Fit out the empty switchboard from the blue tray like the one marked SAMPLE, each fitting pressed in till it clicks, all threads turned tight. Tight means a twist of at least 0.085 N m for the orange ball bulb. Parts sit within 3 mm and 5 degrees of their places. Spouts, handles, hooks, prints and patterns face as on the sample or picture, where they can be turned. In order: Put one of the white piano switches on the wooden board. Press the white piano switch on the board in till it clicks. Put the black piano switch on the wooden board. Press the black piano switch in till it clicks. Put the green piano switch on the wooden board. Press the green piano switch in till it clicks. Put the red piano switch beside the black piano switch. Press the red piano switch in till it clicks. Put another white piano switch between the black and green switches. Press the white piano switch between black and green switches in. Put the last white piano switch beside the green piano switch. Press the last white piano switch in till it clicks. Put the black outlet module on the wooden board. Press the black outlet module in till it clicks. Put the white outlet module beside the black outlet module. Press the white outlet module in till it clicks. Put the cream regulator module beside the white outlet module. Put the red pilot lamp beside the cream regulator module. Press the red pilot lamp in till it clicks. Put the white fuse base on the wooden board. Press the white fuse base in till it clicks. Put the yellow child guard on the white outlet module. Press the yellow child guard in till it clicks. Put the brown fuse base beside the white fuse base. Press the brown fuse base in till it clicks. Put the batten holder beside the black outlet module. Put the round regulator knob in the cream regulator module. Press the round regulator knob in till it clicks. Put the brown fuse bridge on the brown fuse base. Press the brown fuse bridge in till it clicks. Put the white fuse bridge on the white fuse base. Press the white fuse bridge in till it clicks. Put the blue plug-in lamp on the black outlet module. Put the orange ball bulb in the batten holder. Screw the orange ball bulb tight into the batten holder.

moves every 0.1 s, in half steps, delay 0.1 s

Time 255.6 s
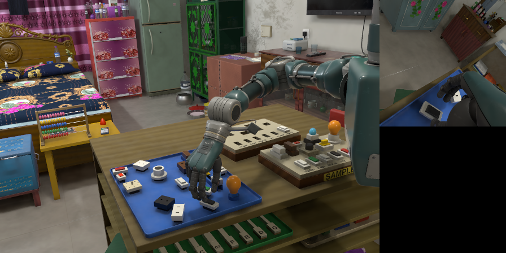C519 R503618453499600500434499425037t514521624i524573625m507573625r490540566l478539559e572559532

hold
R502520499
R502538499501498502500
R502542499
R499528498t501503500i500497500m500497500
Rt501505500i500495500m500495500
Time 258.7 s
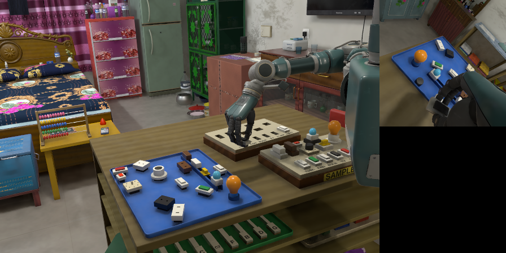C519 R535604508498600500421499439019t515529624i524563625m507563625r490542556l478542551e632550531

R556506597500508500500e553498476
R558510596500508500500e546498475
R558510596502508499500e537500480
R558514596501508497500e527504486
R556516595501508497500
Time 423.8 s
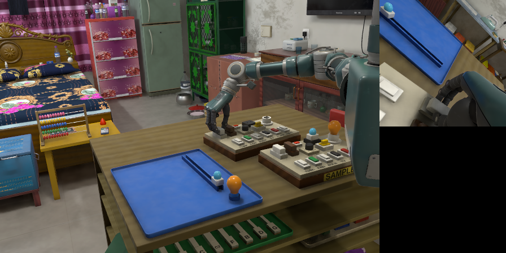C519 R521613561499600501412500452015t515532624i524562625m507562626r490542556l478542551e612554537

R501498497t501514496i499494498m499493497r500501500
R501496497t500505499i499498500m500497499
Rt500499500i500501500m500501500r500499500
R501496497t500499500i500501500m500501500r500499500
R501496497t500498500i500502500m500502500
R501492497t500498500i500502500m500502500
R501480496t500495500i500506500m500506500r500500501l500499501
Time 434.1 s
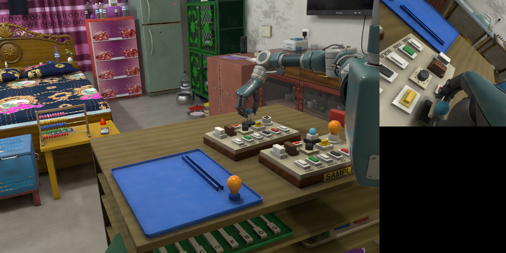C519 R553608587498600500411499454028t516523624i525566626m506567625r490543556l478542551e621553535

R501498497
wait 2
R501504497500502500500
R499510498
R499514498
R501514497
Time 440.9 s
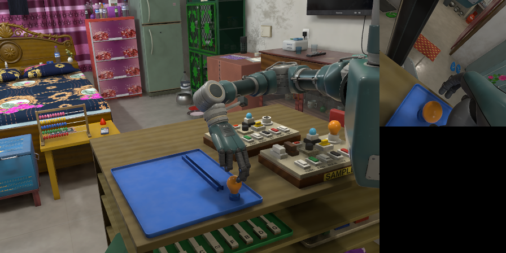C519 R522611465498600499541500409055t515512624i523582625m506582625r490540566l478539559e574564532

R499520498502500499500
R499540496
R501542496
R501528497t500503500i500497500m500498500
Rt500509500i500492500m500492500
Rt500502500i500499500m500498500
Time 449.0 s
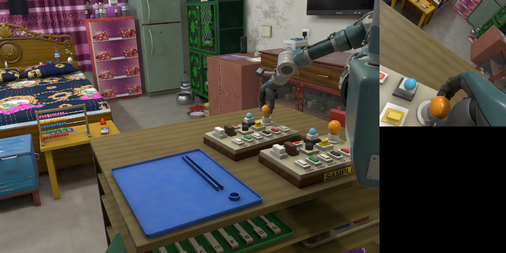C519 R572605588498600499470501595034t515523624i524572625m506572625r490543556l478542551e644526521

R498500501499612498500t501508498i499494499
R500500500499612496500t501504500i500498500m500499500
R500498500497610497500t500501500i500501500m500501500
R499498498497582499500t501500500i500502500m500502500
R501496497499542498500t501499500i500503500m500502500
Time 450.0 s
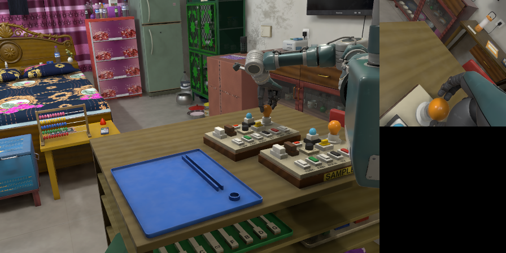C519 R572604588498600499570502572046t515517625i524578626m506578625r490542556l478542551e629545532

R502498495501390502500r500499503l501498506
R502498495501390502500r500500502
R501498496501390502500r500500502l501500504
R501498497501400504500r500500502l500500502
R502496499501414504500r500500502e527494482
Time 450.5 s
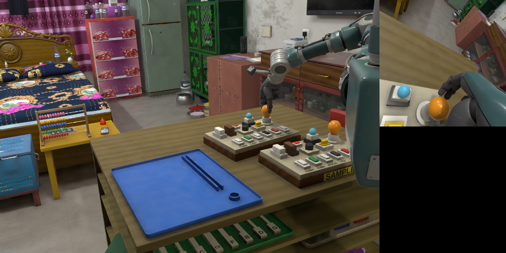C519 R572604588499600499485501599050t515514625i524579625m506580625r490541563l479539558e643527522

R502496499501428504500r500500502
R500496500503436503500
R500498500503438501500r500500502
R499500498503434501500
R499500498501428502500
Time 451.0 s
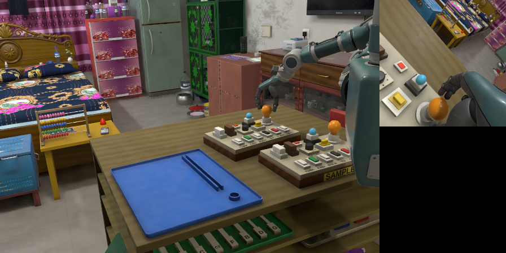C519 R572603588498600499429499570050t515514625i524579625m506580625r490541565l479539559e649529519

R499498498503420501500
R499496496503408501500
R499498496503398501500t500501500i500499500m500499500
R499498498503390501500t500505500i500495500m500494500
R497498499503390501500m500490500
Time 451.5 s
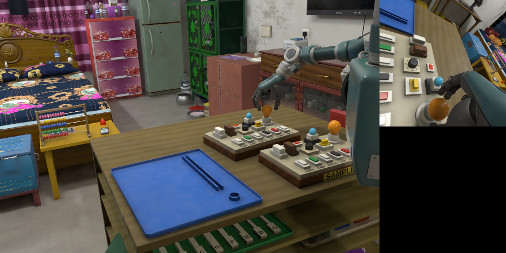C519 R573603588498600499400498505050t515514625i524579625m506580625r490541566l479539559e645544525

R499498496502420499500t500505500i500495500m500495500
R501500496500460500500t500505500i500495500m500495500
Rt500505500i500495500
Rt500501500i500499500m500499500
Rt500505498i500499499m500498499r500500499
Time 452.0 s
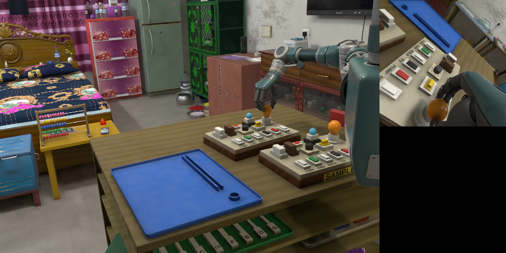C519 R572603588497600499413497451036t515520625i524571626m506571625r490541566l479539559e631550532

Rt501509498i499497499m500496499r500500497l501500498
Rt501512497i499495499m500495498
Rm500495498r500500497l501501497
R504500499t501512498i500494499m500493498r500500497l501500497
hold
Rt501511498r500500497l500500498
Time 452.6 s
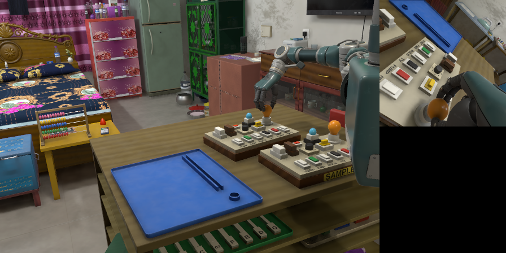C519 R572603588497600499413497452033t515523624i523571625m506571625r490541563l479539556e631550532

R501500497r499500497l500500498
hold
R501500497501512497500t501512498i499493499m499492498r500501497l500501498
R501500497501552497500l500501498
R503500497499588498500r500501498
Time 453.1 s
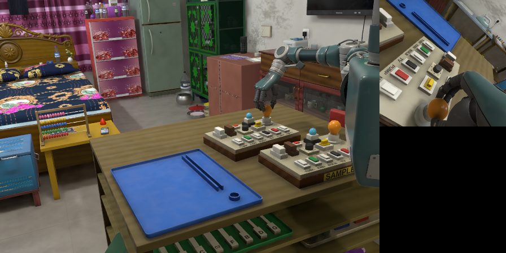C519 R572603588498600499410498457032t516523624i524570625m506570625r490541558l479540553e631549532

R505500496498608501500t500513497r499501498l500501499
R503502497498608501500t500511498i499494499m500493499
R503502497499600498500t500510498m500494499r500501499l500501499
R503502497499588498500t500508498i499494499m500495499r500501499e525450474
R501502497499578498500t500507499i499495499
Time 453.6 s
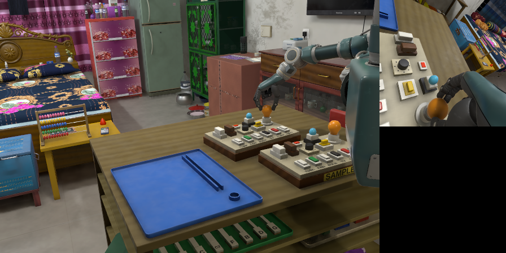C519 R572603588498600499409499540033t516523624i524571625m506571625r490542556l478541551e649539522

R501502497500572500500t500506499i500496499
R501502496500566500500i500495499
R502502495499564498500t499508499
R501502496497566499500t499509498i499495499
R501504496497572499500m500494498
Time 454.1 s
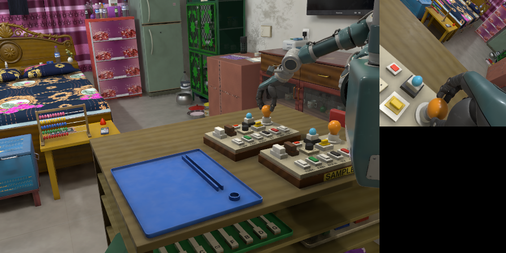C519 R572603588498600500447499585033t516523625i524571625m506570625r490543556l478541551e647524519

R501502496497584499500t499508498e476516522
R501502497499596498500
R501502497499606498500t500510498i499494499
R501502497499610498500t500510498i499495499
R501502497497612497500t500504500i500498500m500498500
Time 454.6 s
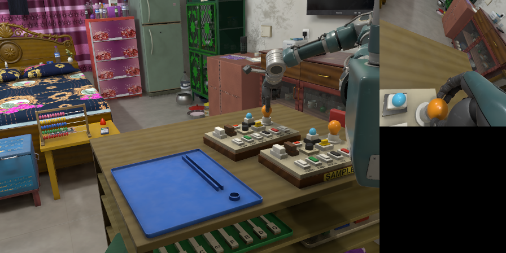C519 R572603588497600500522501597033t515522624i524570625m506570625r490543556l478541551e639528525

R501502497497608497500t501500500i500501500m500501500
R501502496497574499500t500499500i500502500m500502500
R502502495499528498500t500499500i500503500m500503500
R502498495500470500500t500498500i500503500m500503500
R501498496503424501500t500496500i500505500m500505500r500500501
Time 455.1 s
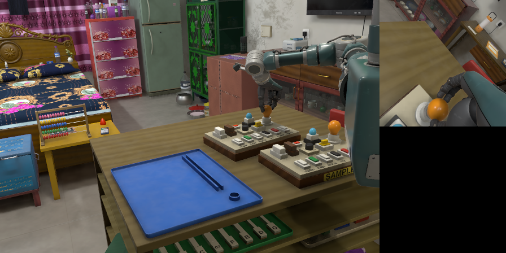C519 R572604588498600499572502569037t515520625i524572625m506572625r490543556l478541551e628545533

R503496497503398501500t500494499i500506500m500506500r500497503l501498503
R502498495501392502500i500505500r500498506l500498505
R501498496501390502500t500497500r500499504l500499504
R499498496501392504500r500500506l500499506
R501498496501402504500m500501500
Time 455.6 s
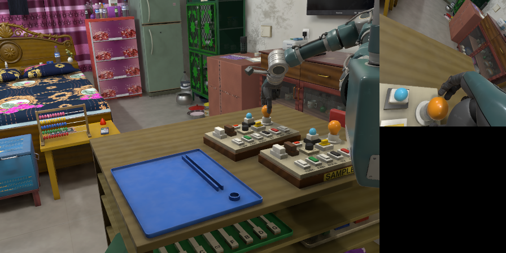C519 R572604588499600499503501600049t515514624i524579625m506578625r490540561l478539555e640525524

R501496497501418504500t500501500r500500504e525496482
R500496500503430503500r500500502
R500496500503438503500
R500498500503438501500r500500501
R499498498502436499500
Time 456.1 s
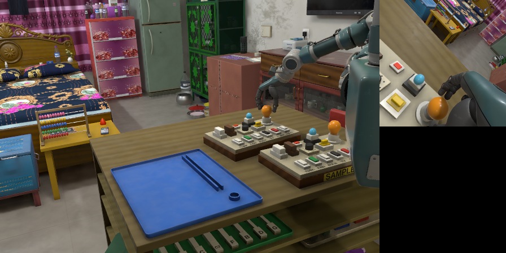C519 R573604588498600499438499579050t515514624i524579625m506579625r490540565l478539559e646524519

R499500498502430499500
R499498496501422502500
R499498496501410502500
R499498498503398501500
R499500498503392501500t500505500i500495500m500495500
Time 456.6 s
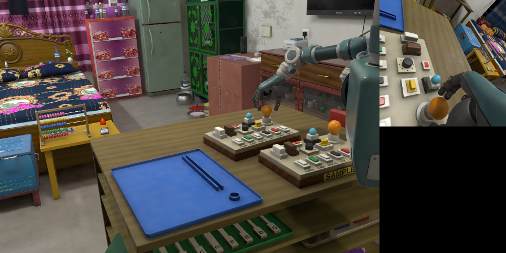C519 R573604588498600499402498518050t515514624i524579625m506579625r490540566l478539559e648540522

R499498498503392501500m500491500
R499498496503418501500t500505500i500495500m500496500
R499500496500458500500t500504500i500495500m500496500
R503500497t500504500i500496500m500497500
Rt499500500i500497500
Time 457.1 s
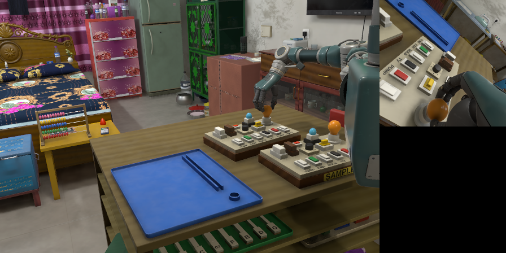C519 R572604588497600499411497454037t515520624i524572625m506573625r490540566l478539559e632549532

R503500497502500499500t500503500i500499500m500499500
Rt501508498i499497499m500498499r500500497l501501498
Rt501513497i499494498m500495498
R501498497500510500500r500500497l501501497
R501498497499546498500t501512498i499492499m500492498r500500497
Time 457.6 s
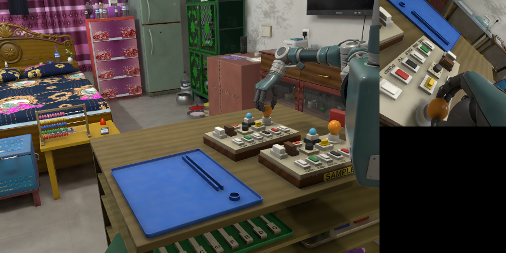C519 R572604588498600500411498454033t515523624i523571625m506571625r490540564l479540557e632549532

R503500497499584498500r500500497l500500498
R502500495499606498500m500493499r500500497l500500498
R502500495498608501500r500500497l500500498
R501500497498598501500
R503500497499588498500r500501497l500501498
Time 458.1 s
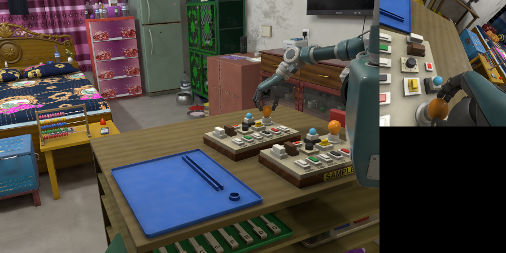C519 R572604588498600499404498527033t515523624i523571625m506571625r490540560l479540554e647541523

R501502497499578498500
R501502497499570498500e486436490
R501502496499564498500t500511498r500501499l500501498
R501502496499562498500t500510498m500494498
R501502496499564498500i500493499r499501499e470466505
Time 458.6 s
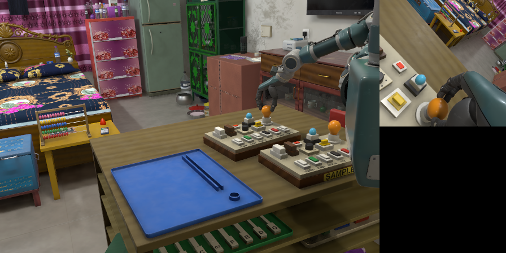C519 R572604588498600499434499575033t515523624i523571625m506571625r490541557l478541552e646525519

R501502496497566499500t500509498i500494499r499501499
R501502497497580499500t501509498
R501502497499594498500
R501502497499604498500m499495499
R501502497499608496500t501509498i499495499
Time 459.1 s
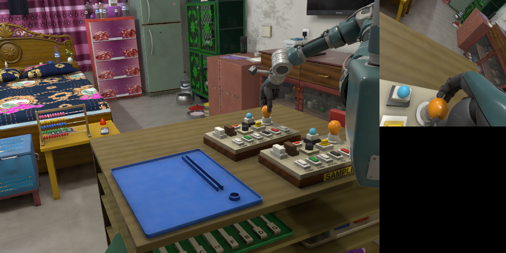C519 R572604588497600500501500600033t515523624i524571625m507571625r490543556l478542551e640521522

R501500497497610497500t500504499i500498499m500498499
R501500497497610497500t499500500i500501500m501500500
R501500497497580499500t500499500m501502500
R503502497499534498500t501499500i500502500m500502500
R503500497500476500500t501498500i500503500m500503500
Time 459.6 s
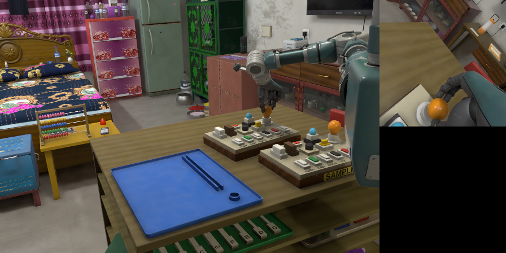C519 R572604588497600499571502570035t514521624i524571625m507572625r490543556l478542551e629542532

R503498497502430499500t501496500i500505500m500504500
R502496495503404501500t500493500i500507500m500507500r500500503l500499504
R502498495501396502500m500505500r500499504l500499503
R501498496501394502500t500497500r500498507l501498506
R501498497501394502500r500499504l500499503
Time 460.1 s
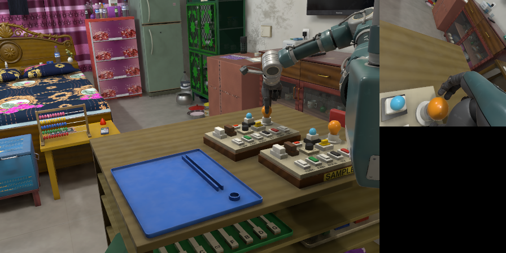C519 R572604588498600499516501599050t515514624i524579625m507579625r490542559l478541554e635526526

R501498497501404502500i499500500r500501503l500500503
R502498499503418503500r500500502l500500502
R500498500503432503500r500500502
R502496499503440501500
R502496499501444502500r500500502l501500501
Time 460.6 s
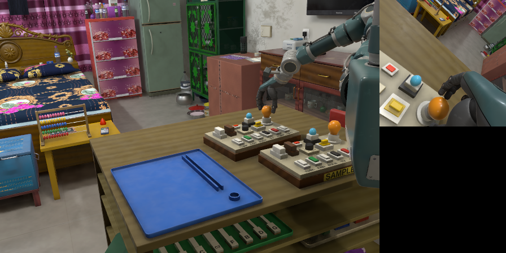C519 R572604588498600499446500584050t515514624i523579625m507579625r490541564l478540558e643519519

R499498498501442502500l501500501
R499500498503436501500r500499501
R499500496502428499500
R499498496502420499500
R499498496503408501500
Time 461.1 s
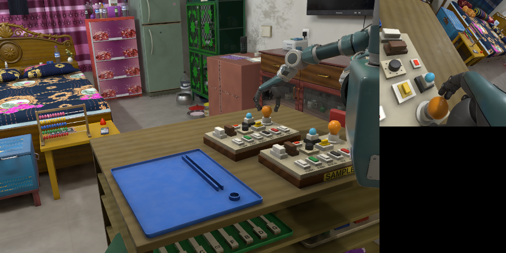C519 R573604588498600499413499550050t515514624i523579625m507579625r490541566l479540559e649533520

R499498498503400501500t500505500i500495500m500495500
R499498498503396501500m500491500
R499498498503416501500t500505500i500495500m500496500
R499500498500454500500t500504500i500495500m500496500
Rt500504500i500495500m500502500
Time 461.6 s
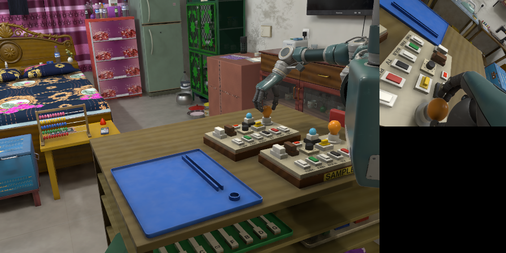C519 R572604588497600500405497468040t515519624i523574625m507573625r490540566l479540559e637547529

Rt500504500
R503498497t500501500i500499500m500499500
R503498497500508500500t501505499i500497499m500496499r500500499l500500499
R501500497500542500500r500500497l500500497
R503500497499580498500t501506499i500496499m500496500
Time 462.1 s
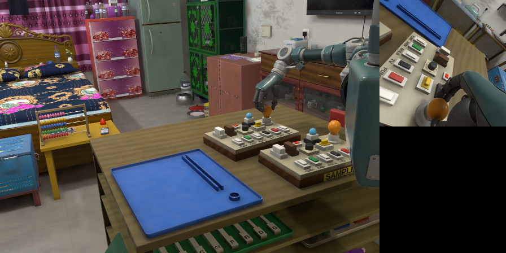C519 R572604588498600499405498470035t515521624i524572625m507572625r490540565l479540559e636548530

R502498495499600498500t501507499i499496500r500500497
R502500495499602498500t501508499i499494500m499495500r500500497l501501498
R501500497500594500500t501509498i499493499m499494498l501501498
R501500497500584500500t502510498i499492498m500493498r500500497l501501498
R501502497500572500500t501511498m500493498r500501497l500501498
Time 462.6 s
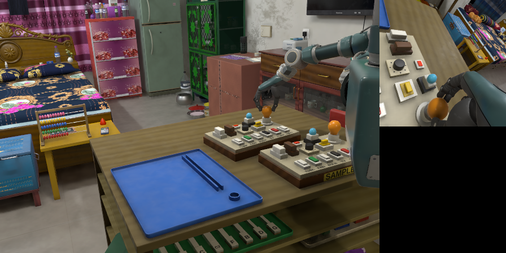C519 R572604588498600499413499548034t515523624i524572626m506572625r490540561l479540555e649536521

R501502497499566498500t501512497i499492498l500500498
R501500496499560498500r500501497l500500498
R501502496499558498500l500501498e463452503
R501502496497560499500r500501498e479488508
R501502496497568499500
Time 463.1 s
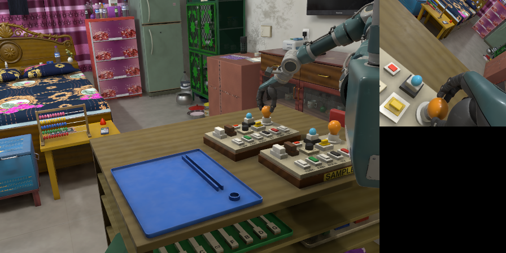C519 R572604588498600499450499587033t515523624i524571625m506571625r490541557l478541551e642519519

R501502496499582498500e484524521
R501502497499596498500
R499500498499606498500
R502500499499610496500t502510498i499493499m500494498r500501500
R502500499497610497500t502505500i500498500m500498500
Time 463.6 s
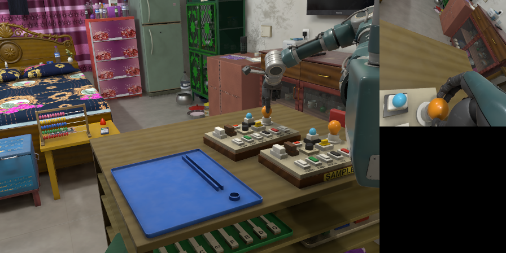C519 R572604588497600500525501597033t512523624i524570625m506571625r490542556l478542551e637524525

R502500499497606497500t503500500i500501500m500501500r500499500
R501502497497572499500t504499500i500503500m500502500r500499500
R501504496499528498500t503499500i500503500m500503500
R503500497500470500500t502498500i500503500m500503500
R502498495500424500500t501496500i500505500m500505500
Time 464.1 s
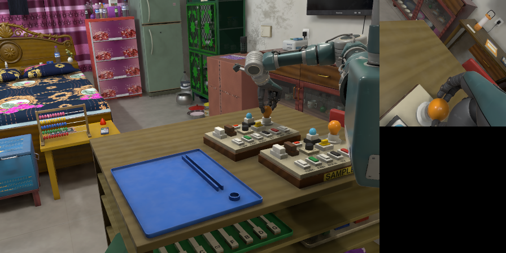C519 R572605588498600500574502567037t513520624i524573625m506573625r490541556l478542551e628544533

R503496497503398501500t501494500i500506500m500506500r500499502l500500503
R502498495503392501500t501495500m500504500r500499506l501498505
R501498496501390502500l501497505
R501498497501392502500i499501500l501498504
R501498497501404504500r500500502l500500502
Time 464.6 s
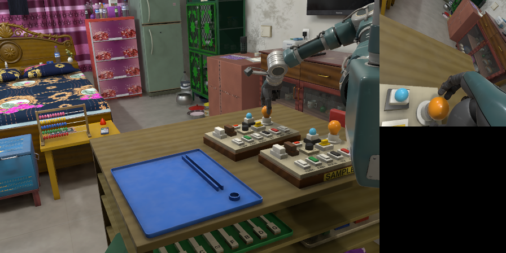C519 R572605588499600499496501600050t515514624i524579625m506579625r490540562l479540556e637522524

R502496499503418503500r500500502l500500502
R502496499503432503500r500500502l500500502
R502496499503440501500r500500502
R499498498503442501500r500500502
R499498498503440501500
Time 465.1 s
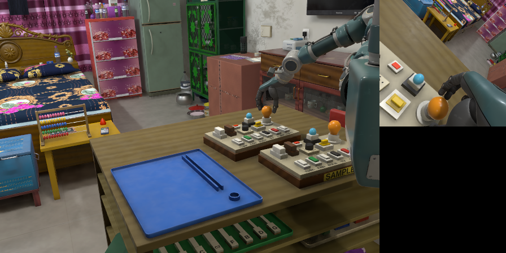C519 R573604588498600499437499578050t515514624i523579625m506579625r490540565l479539559e644520519

R499498498500434500500
R499498498500426500500t500501500
R497500497503416501500t500505500i500495500m500495500
R499500496503408501500
R499498496503422501500t500505500
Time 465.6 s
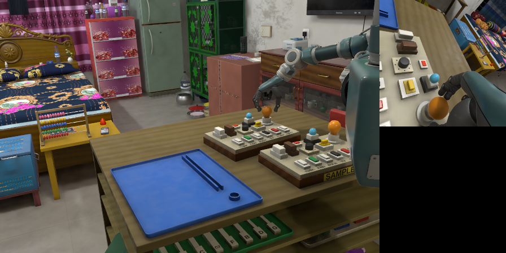C519 R573605588498600499404498526046t515516624i523577625m506577625r490540566l479540559e648538522

R499496498501456502500t500504500i500495500m500496500
Rm500496500
Rt500503500i500496500m500496500
Rt500503500i500501500m500500501
R501500497502506499500i500498500m500498500
